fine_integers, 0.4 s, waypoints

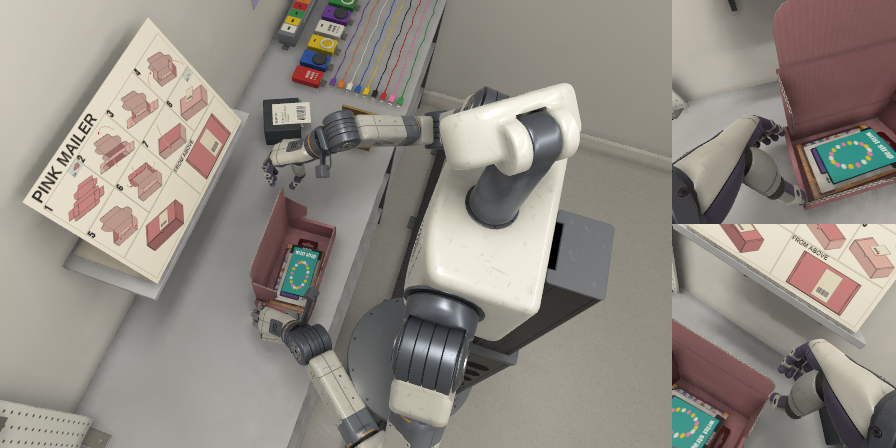R 472 -126 1036, 10 22 -97, 98 13 14, 32, tips 15 23 125, 21 70 126, 4 70 125, -12 71 122, -27 73 109. L 391 127 851, 5 -44 -90, -99 -14 2, 88, tips 15 5 125, 21 -98 126, 4 -98 126, -13 -98 122, -27 -95 107. Base. Camera 164 411 2122, 13 -40 -91, -94 -33 1
47177,-12618,103645,-19939,-23118,-3678,3151,1487,2350,12460,2066,7015,12587,421,6986,12536,-1215,7097,12156,-2702,7332,10946,39076,12655,85126,21094,-18280,4739,8771,1479,454,12470,2105,-9836,12568,407,-9800,12552,-1292,-9833,12170,-2718,-9491,10696,0,0,0

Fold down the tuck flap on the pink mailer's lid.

47084,-12587,103649,-19936,-23117,-3678,3158,1490,2326,12500,2065,7029,12590,419,6979,12539,-1219,7171,12158,-2708,7353,10947,39093,12270,83813,21006,-18367,4717,8763,1486,453,12472,2097,-9761,12574,412,-9750,12548,-1283,-9793,12162,-2797,-9829,10510,0,-1,0
